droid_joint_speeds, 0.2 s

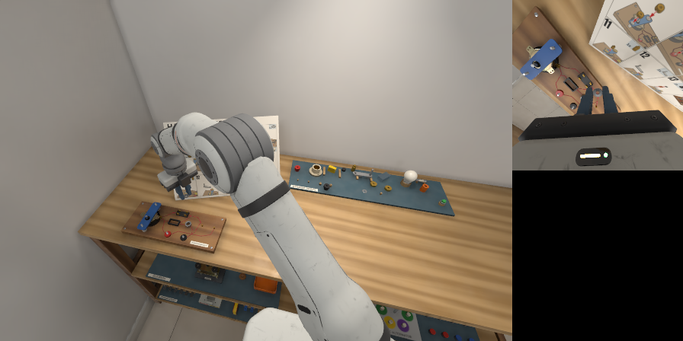R joints -54 48 76 0 56 -5, 444 526 107, 0 0 -100, 85 -52 0, 18. Torso joints 556. Base. Camera 3 169 730, 69 16 -71, 23 -97 0

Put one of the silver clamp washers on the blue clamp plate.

[-0.26, 0.45, -0.86, -0.01, 0.42, 0.32, 0.90, 0.000, 0.000, 0.000, 0.00]
